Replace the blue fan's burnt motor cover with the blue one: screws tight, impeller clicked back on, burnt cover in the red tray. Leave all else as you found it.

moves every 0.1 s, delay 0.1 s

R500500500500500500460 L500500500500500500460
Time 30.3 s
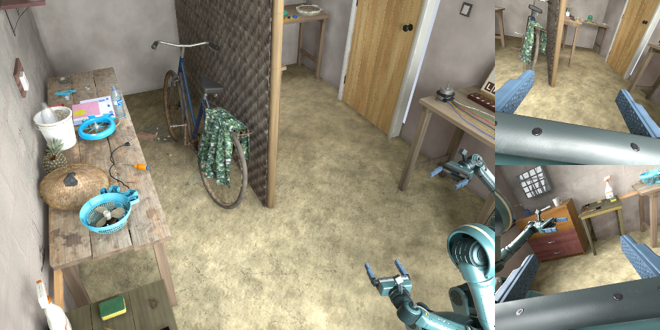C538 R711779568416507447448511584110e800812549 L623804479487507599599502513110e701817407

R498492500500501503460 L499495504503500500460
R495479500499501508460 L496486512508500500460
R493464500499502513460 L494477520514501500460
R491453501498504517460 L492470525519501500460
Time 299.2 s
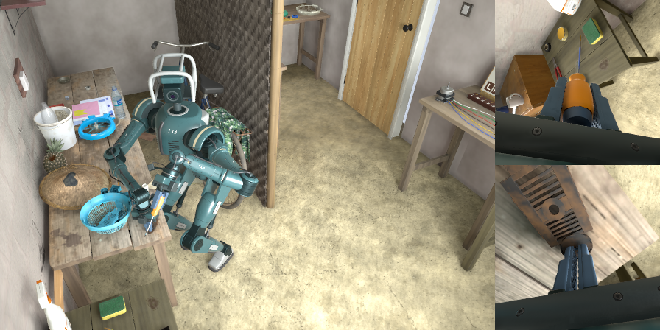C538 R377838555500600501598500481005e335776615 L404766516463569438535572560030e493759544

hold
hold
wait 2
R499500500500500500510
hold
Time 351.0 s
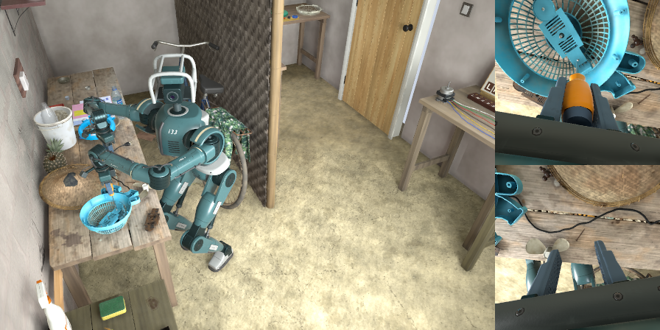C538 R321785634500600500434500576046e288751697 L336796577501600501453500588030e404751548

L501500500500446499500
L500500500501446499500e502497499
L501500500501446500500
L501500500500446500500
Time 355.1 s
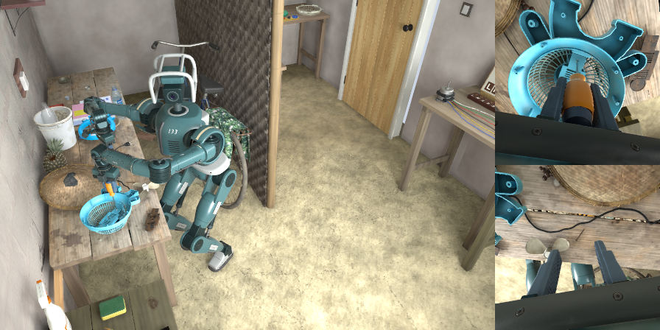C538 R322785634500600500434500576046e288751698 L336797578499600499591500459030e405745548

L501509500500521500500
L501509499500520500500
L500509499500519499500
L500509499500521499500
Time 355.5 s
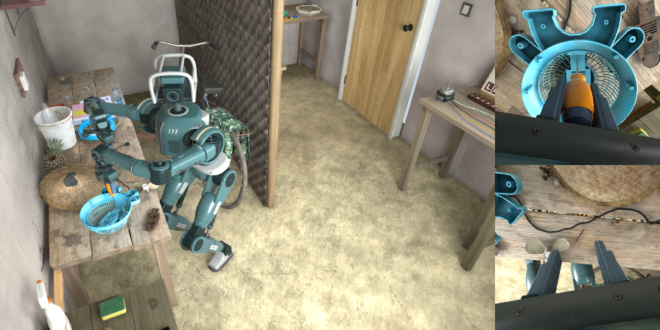C538 R322785634500600500434500576046e288751698 L337797578499600498577500437030e406746548

L501509499500534500500e502504498
L501509499500547500500e502505498
L501509499500554500500e501507498
L500509499500553500500e501508498
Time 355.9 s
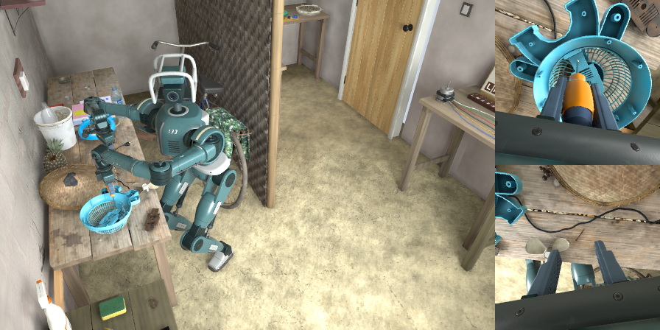C538 R322785634500600500434500576046e288751698 L337797578499600499541500409030e406746547

L500509499500541500500e502506498
L500509500500527500500
L500509500500521500500
L500509500500520500500
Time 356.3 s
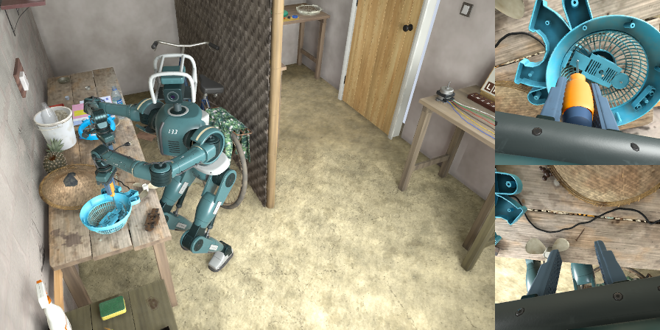C538 R322785634500600500434500576046e288751698 L337797578498600500480499402030e406747547

L500509500500520500500
L500509499500522500500
L500509499501534500500
L500509499501547500500e500506499
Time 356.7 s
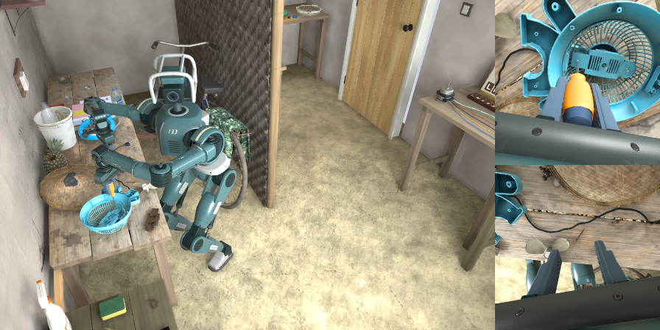C538 R322785634500600500434500576046e288751698 L337797578498600500456499410030e406748547

L500509500500554500500e499504500
L500509500500555500500
L500509500500555500500
L500509500500553500500
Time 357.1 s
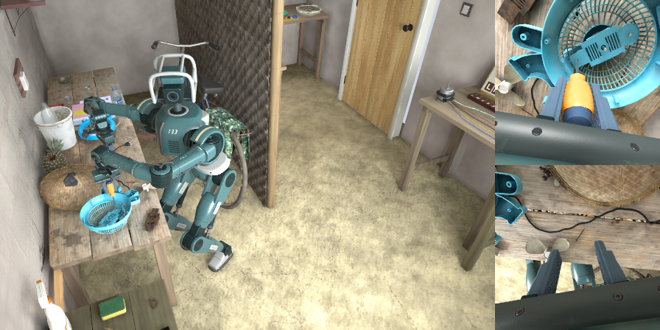C538 R322785634500600500434500576046e288751698 L337797577499600501404499471030e406750547

L500509500500541500500
L500509500500528499500e500503500
L500509500501521499500
L500509500501519499500
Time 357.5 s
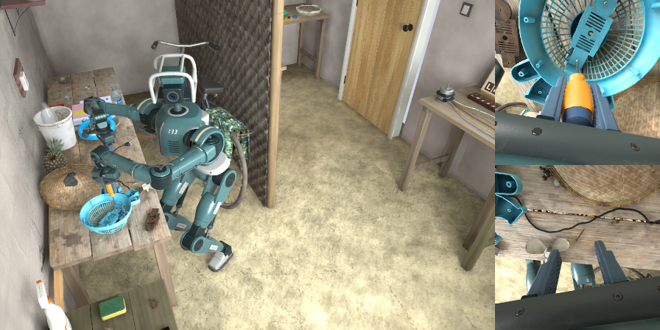C538 R322785634500600500434500576046e288751698 L336797577499600501402499519030e406750547

L500509501500519499500
L500509501500522499500
L500509500500534500500
L500509500501545500500e499505500
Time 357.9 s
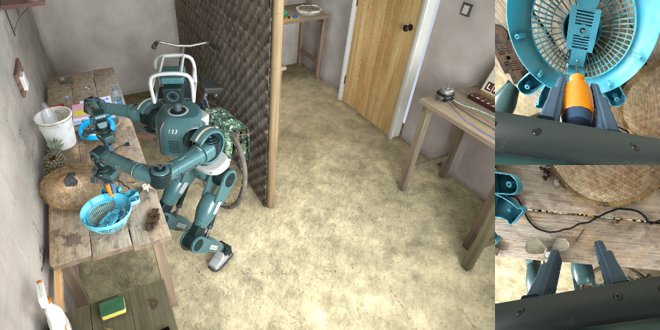C538 R322785634500600500434500576046e288751698 L336797577500600500411500545030e405750547

L500509500501539500500e499504500
L501509501500528499500e500503500
L501509501500521499500
L501509501500519499500
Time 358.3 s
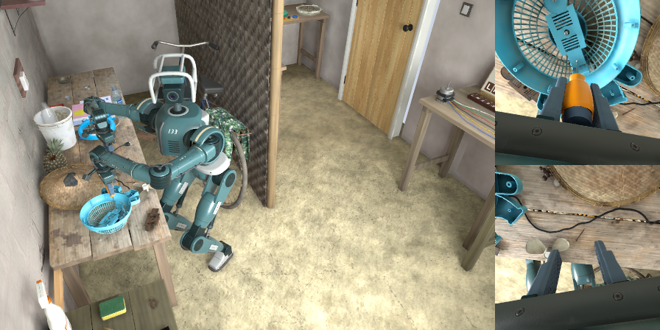C538 R322785634500600500434500576046e288751698 L336797577500600501445500583030e405751547

L501509500501519499500
L501509500501520499500
L501509500500520499500
L501509501500519499500
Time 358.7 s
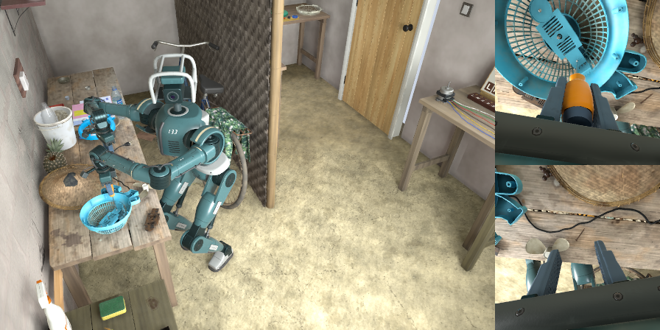C538 R322785634500600500434500576046e288751698 L336797577500600500469500595030e404751548

L501509500500519499500
L501509500500519499500
L501509500500519499500
L501509500500518499500
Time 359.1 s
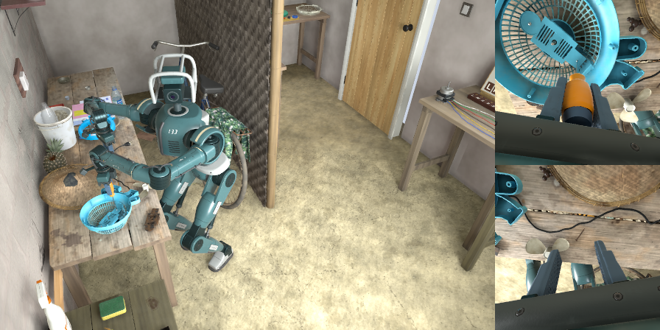C538 R322785634500600500434500576046e288751698 L336797577500600500494500600030e404752548

L500507500500512499500
L500504500e499497501
L500500500
L500496500500498499500
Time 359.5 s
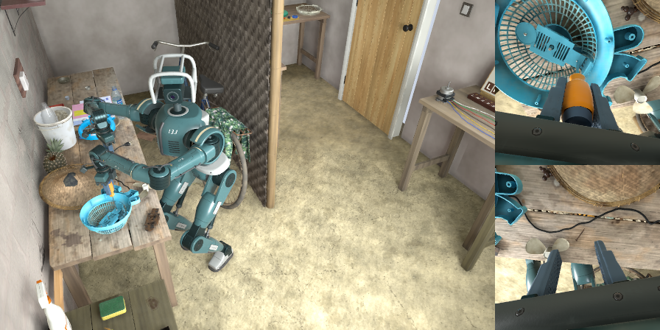C538 R321785634500600500434500576046e288752697 L336797578501600500511500599030e404751548

L500495499500479499500
L500497499500458500500
L500499499500448500500
L500500500501446500500e501497499
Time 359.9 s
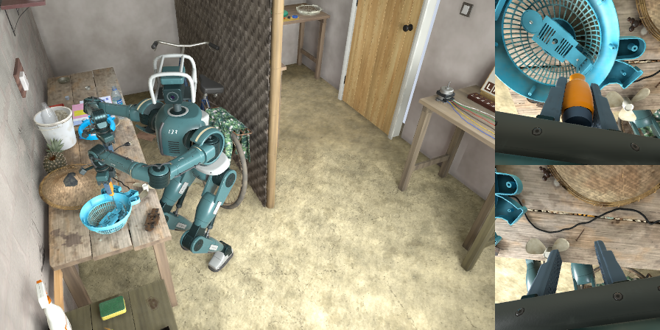C538 R321785634500600500434500576046e288751697 L336796577501600500480500598030e404750548

L501500500501446500500
L501500499500446499500
L501500499500446499500
L501500500500446499500e503494499
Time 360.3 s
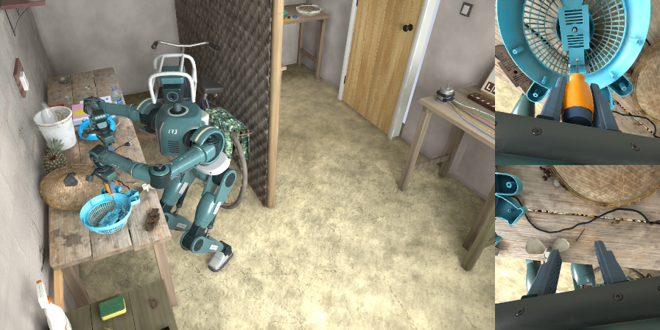C538 R321785634500600500434500576046e288751698 L336796577500600501416499554030e405750547

L501500501500446499500
L501500501500446500500
L501500500500446500500
L500500500500446499500e501496500
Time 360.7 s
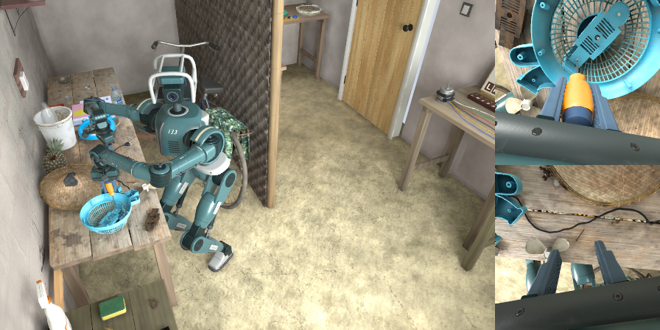C538 R321785634500600500434500576046e288751698 L336796577499600501403500478030e406748547

L500500501501446499500
L500500501501446500500
L500500501500446500500e502495500
L500500501500446499500
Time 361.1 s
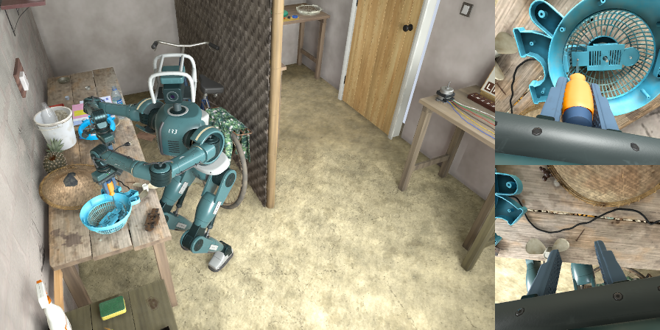C538 R321785634500600500434500576046e288751698 L336796577498600500457500410030e406746547

L500499501500446499500
L500499500500446499500e499493502
L500500501500446500500
L499500501501446500500
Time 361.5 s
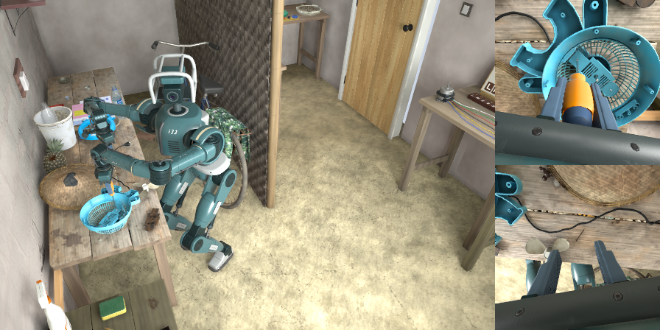C538 R321785634500600500434500576046e288751698 L337796578499600499525499403030e406744548

L499500500501446500500
L499500500500446499500e500494502
L499500500500446499500
L499499500500446500500
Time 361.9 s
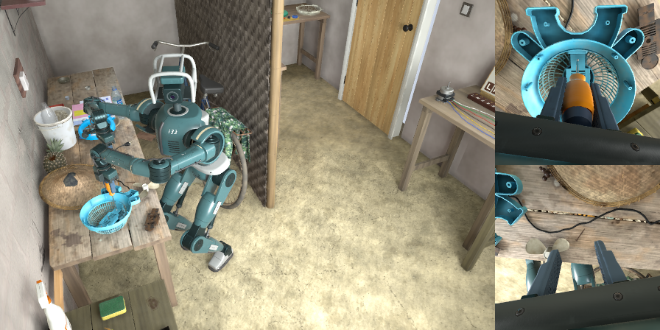C538 R321785634500600500434500576046e288751698 L336796578500600499587500451030e405743548

L499500500500446500500e500493502
L500500501500446500500
L500500500500446499500
L500500500501450499500
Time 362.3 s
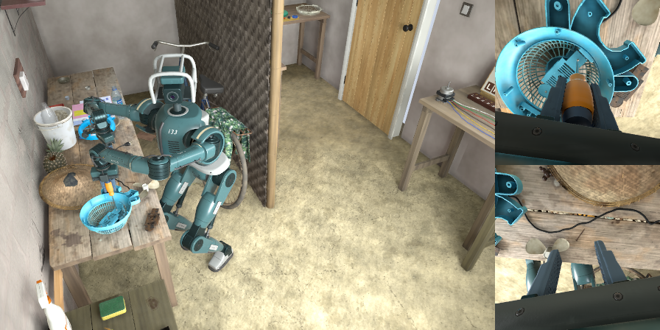C538 R321785634500600500434500576046e288751698 L336796578500600499596500528030e405740549

L499500499500468500500e501495501
L500500500500488500500
L500499500500498500500
hold
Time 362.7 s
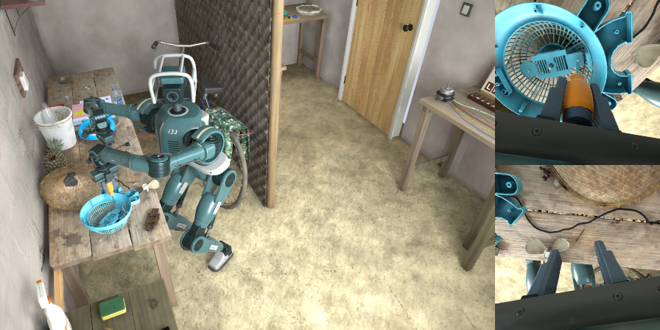C538 R321785634500600500434500576046e288751698 L336796578501600499572500569030e405739550

hold
L500500500
L500501500
L500503500
L500505500
L500505500
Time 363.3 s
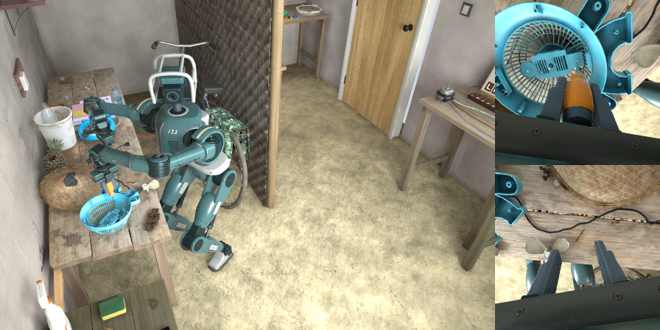C538 R321785634500600500434500576046e288751698 L336797578501600499572500570030e405739550

L500505500
L501507500
L501509501500512500500
L501509501500533500500
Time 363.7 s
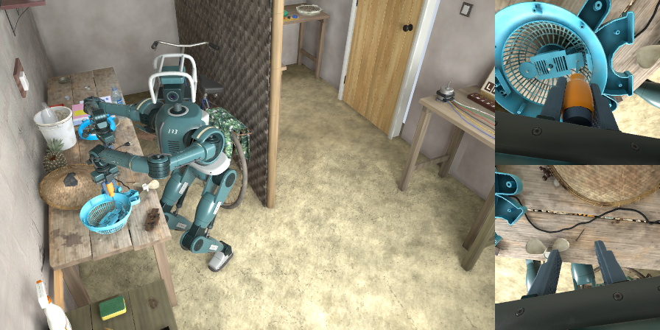C538 R322785634500600500434500576046e288751698 L336797578501600499573500568030e405740549

L501509500500549500500e500508498
L501509500500554500500e501509497
L502509500500555500500e501508497
L502509500500556500500e501508497
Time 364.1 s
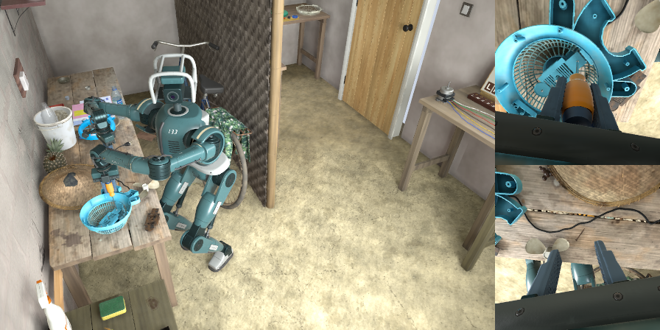C538 R322785634500600500434500576046e288751698 L336797578500600499598500517030e405741549

L501509500500548500500e500508498
L501509500500534499500
L501509500500524499500
L501509499500520500500
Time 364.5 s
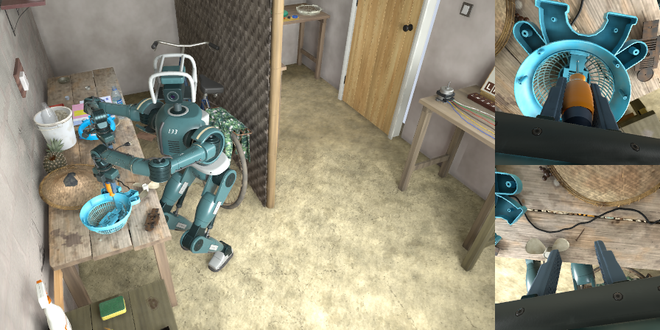C538 R322785634500600500434500576046e288751698 L336797578499600499589500454030e405743548

L501509499500519500500
L501509499500519500500
L500509499500528500500
L501509499500542500500e499506499
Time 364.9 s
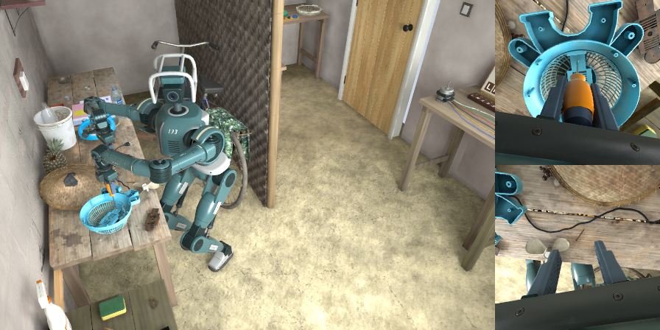C538 R322785634500600500434500576046e288751698 L337797578499600499573500432030e406744548

L501509499499551500500e500504499
L501509499499555500500
L500509499500556500500
L500509499500556500500
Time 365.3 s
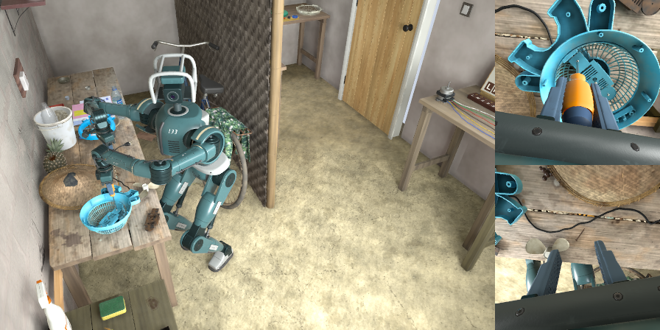C538 R322785634500600500434500576046e288751698 L337797578498600499505500400030e406746547

L500509499500556500500e500507499
L500509499500556500500e500507499
L500509499500548500500e500506499
L500509500500533500500
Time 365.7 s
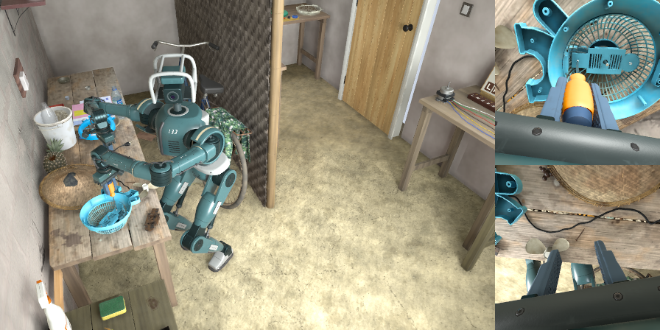C538 R322785634500600500434500576046e288751698 L337798577499600500432500426030e406747547

L500509500500523500500
L500509500500520500500
L500509500500520500500
L500509500500520500500
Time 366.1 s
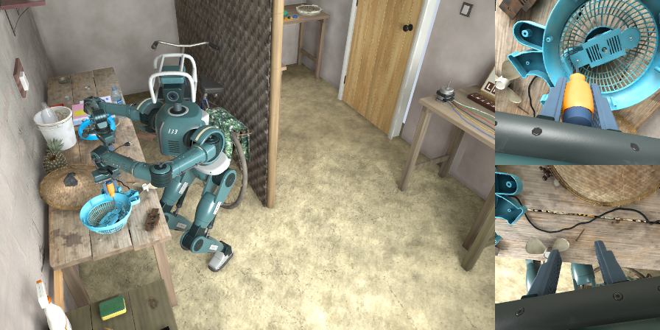C538 R322785634500600500434500576046e288751698 L337798577499600501414499450030e406748547

L500509500500527500500
L499509500500541500500e499506500
L499510500500552500500e498504501
L499510500500556500500e498504501
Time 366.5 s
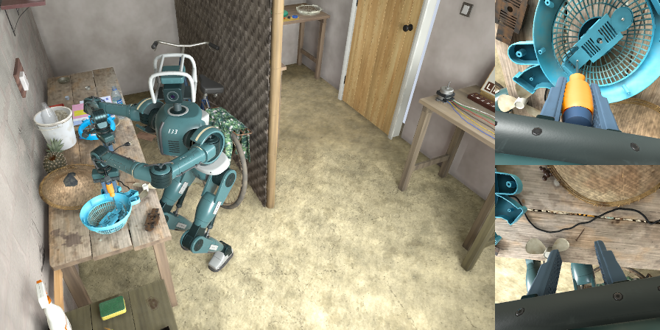C538 R322785634500600500434500576046e288751698 L337798577499600501401499488030e406749547

L500510500500548500500
L500510501501533500500
L500510501501523500500
L500510501500520499500
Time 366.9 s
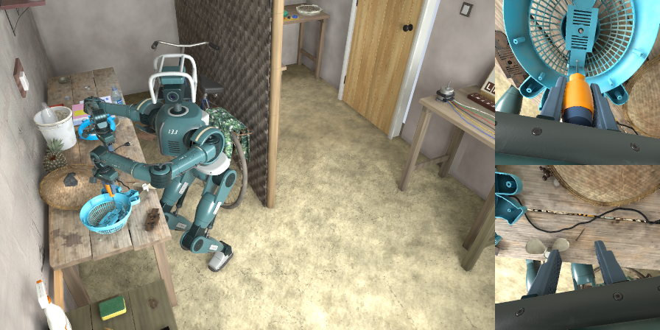C538 R322785634500600500434500576046e288751697 L336798577500600501414499551030e405749547

L500510501500520499500
L500510500501520499500
L500510500501527500500
L500510501500541500500e499505500
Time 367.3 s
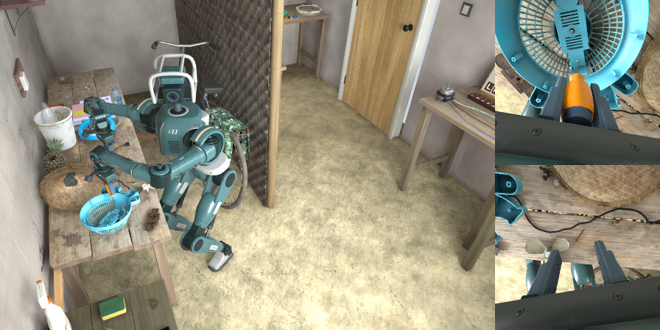C538 R322785634500600500434500576046e288751697 L336798577500600501434500575030e405750547

L500510501500552500500e500502500
L500510501500556500500
L500509501500544499500
L501508501500523499500
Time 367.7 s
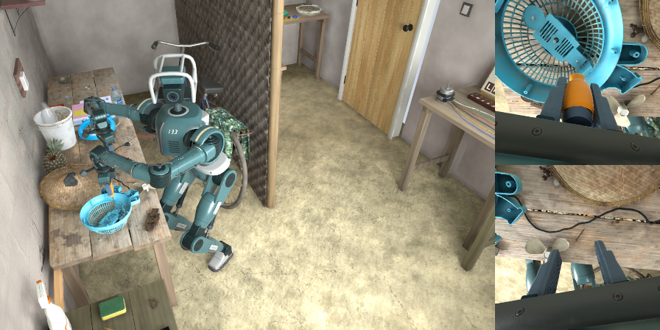C538 R322785634500600500434500576046e288751698 L336798577500600500491500600030e404750548

L501507500
hold
L500506500
L500505500
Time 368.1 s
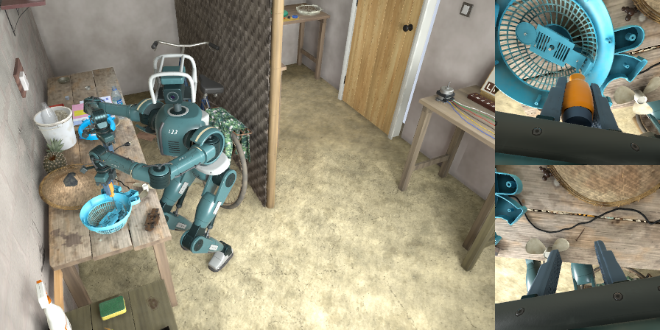C538 R322785634500600500434500576046e288751697 L336798577500600500510500600030e404750548

L500502500
L500498500
L500496500500489500500
L500496500500467500500
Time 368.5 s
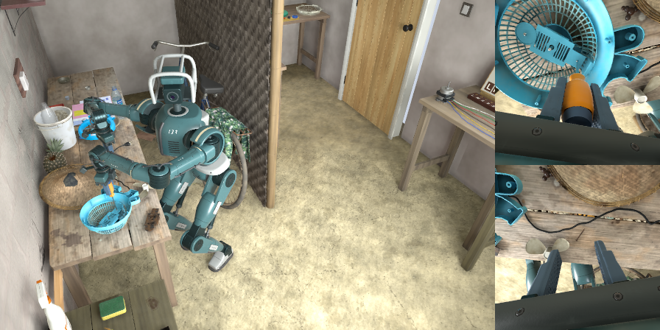C538 R321785634500600500434500576046e288751697 L336797577501600500511500599030e404750548

L501498499501452499500e502496499
L501500499501447499500
L501500499500446499500
L501500500500446499500
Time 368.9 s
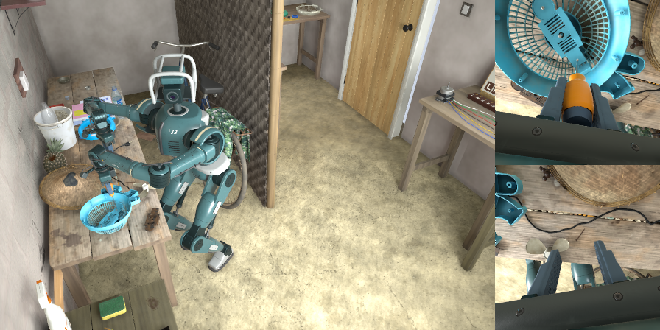C538 R321785634500600500434500576046e288751697 L336796577501600501451499587030e405749548

L501500500500446500500e502494499
L501500500500446500500
L501500500500446499500
L500500500500446499500
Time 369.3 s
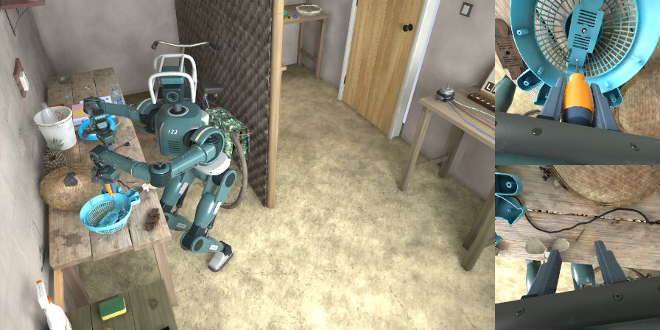C538 R321785634500600500434500576046e288751698 L336796577500600501401499516030e406748547

L500500501500446499500e502494500
L501500501500446500500
L501500501500446500500
L500500500501446499500
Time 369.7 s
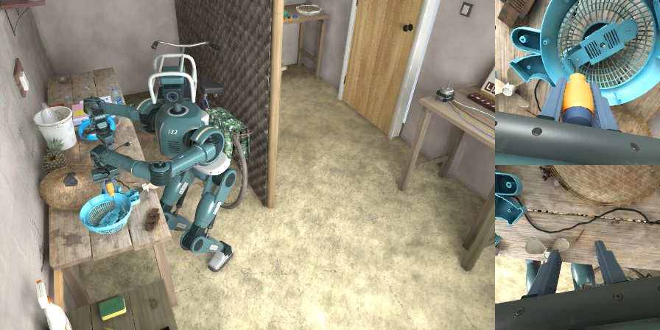C538 R321785634500600500434500576046e288751698 L336796577499600501414499449030e406746547

L500499501501446499500e500494501
L500499501500445499500
L500500501500446500500
L500501501500446500500
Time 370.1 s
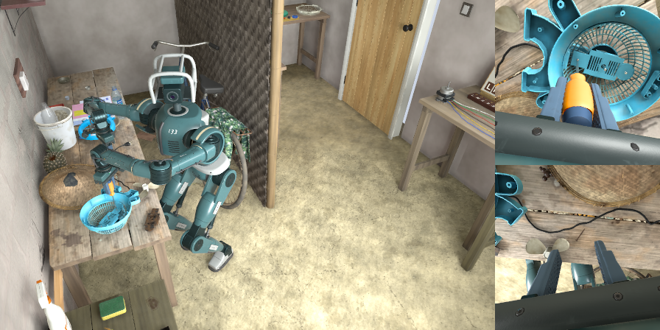C538 R321785634500600500434500576046e288751698 L336796578499600500477500403030e406744547

L500500501500446499500e500493502
L499499501500446499500
L499499500500446500500
L499500500501446500500e499494502
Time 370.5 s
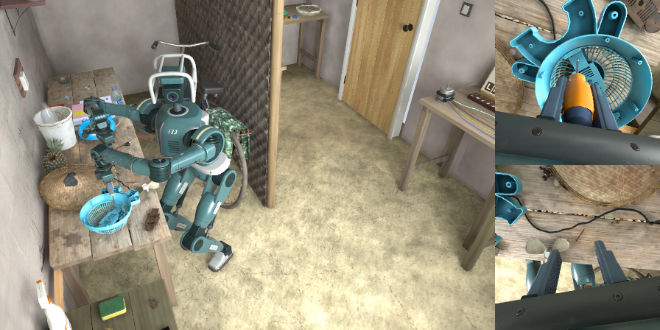C538 R321785634500600500434500576046e288751698 L336796578499600499562499421030e406742548

L499500500501446500500
L499500500500446499500
L499500501500446499500e498492504
L499500500500446500500
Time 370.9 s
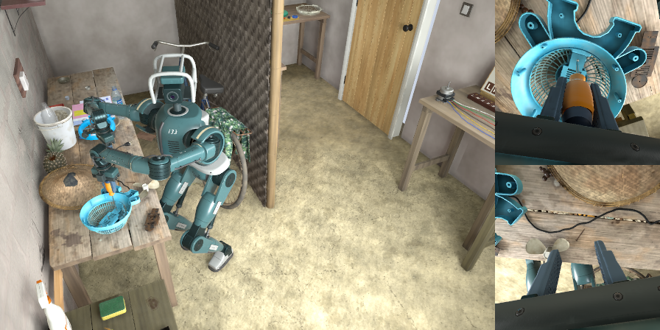C538 R321785634500600500434500576046e288751698 L336796578500600499598500479030e405740549

L499500500500446500500
L500500499500446499500
L500500499500458499500e501493502
L500499500500479500500
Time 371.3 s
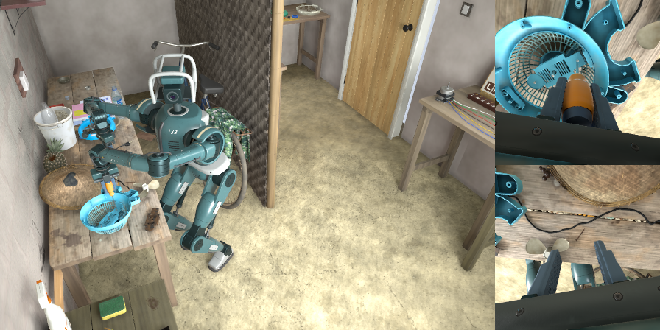C538 R321785634500600500434500576046e288751698 L336797578501600499583499556030e405737550

hold
hold
hold
L500502500
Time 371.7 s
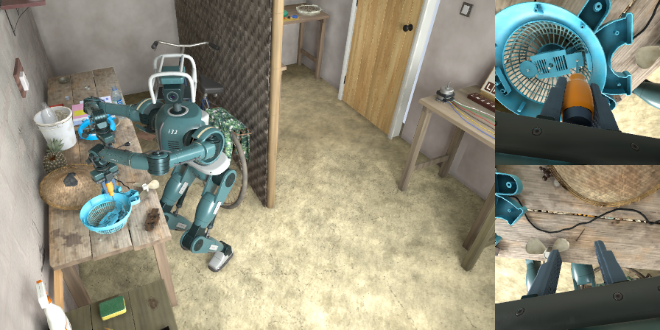C538 R321785634500600500434500575046e288751698 L336796578501600499571500570030e405736551

L500504500
L500505500
L500505500
L500506500
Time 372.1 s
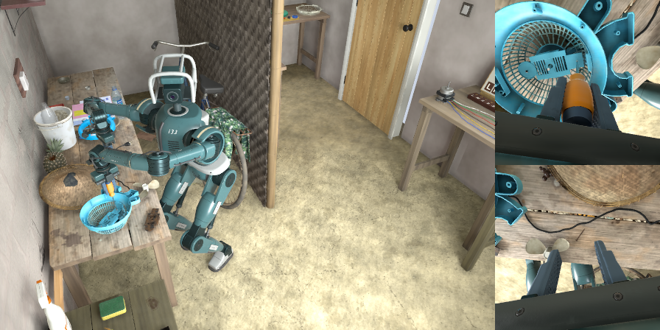C538 R321785634500600500434500576046e288751698 L336798578501600499571500570030e405736551

L501508500500503500500
L501509500500522500500
L501509500500543500500
L501509500500553500500e501508497
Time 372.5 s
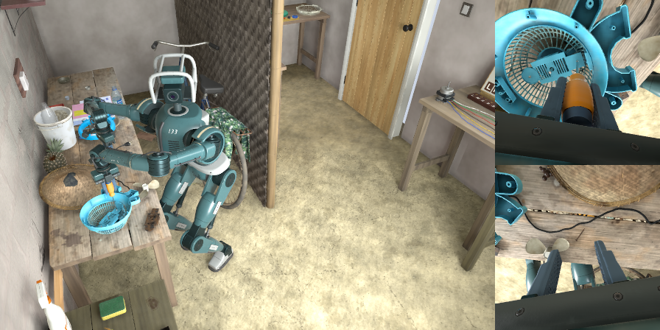C538 R322785634500600500434500576046e288751698 L336798578501600499584500554030e405737550

L502509500500555500500
L502509500500555500500
L501509500500553500500
L501509500500541499500
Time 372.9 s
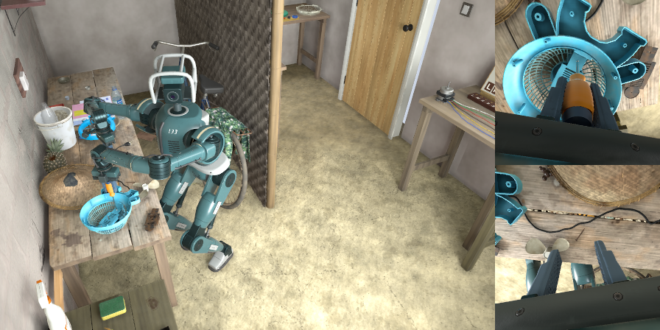C538 R322785634500600500434500576046e288751698 L336798578499600499595500470030e405741549

L501509500500528500500e499505499
L501509499500521500500e500503499
L501509499500520500500e500503499
L500509499500520499500e501507498
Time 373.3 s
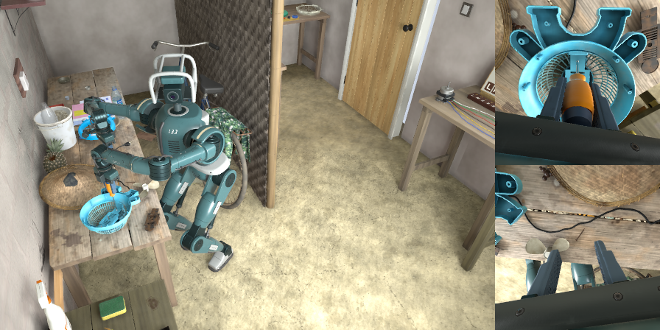C538 R322785634500600500434500576046e288751698 L336798578499600499582500443030e406741548

L500509500500520500500e500507498
L501509500500519500500e501506498
L501509499500519500500e501505498
L500509499500519500500
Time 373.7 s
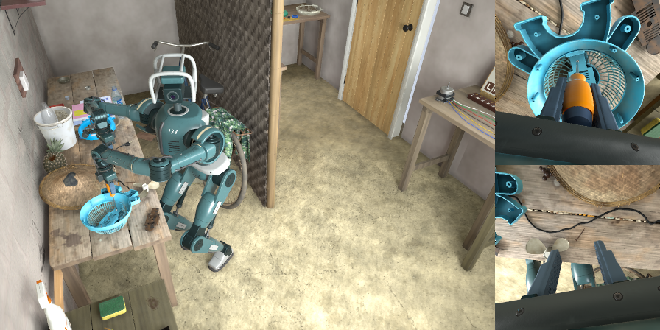C538 R322785634500600500434500575046e288751698 L337798578499600499564500423030e406742548

L500509499500520500500
L500509499500520500500
L500509499500522500500
L500509499500534500500
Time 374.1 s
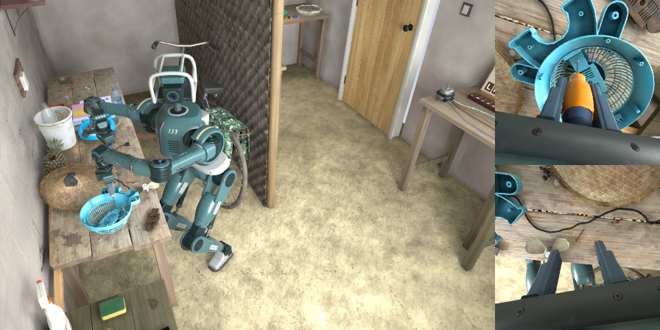C538 R322785634500600500434500576046e288751698 L337798578499600499541500409030e406743548

L501509499500547500500e501507498
L501509499500554500500e502505498
L500509499500556501500
L500509499500556500500
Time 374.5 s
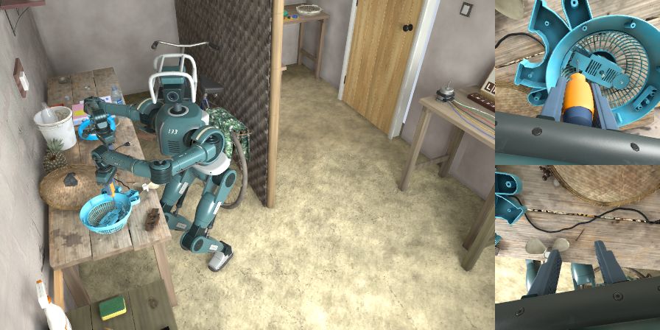C538 R322785634500600500434500576046e288751698 L337798577498600500466500406030e407745547

L500509499500553500500
L500509500500541500500
L500509500500528500500e501503499
L500509500500521500500
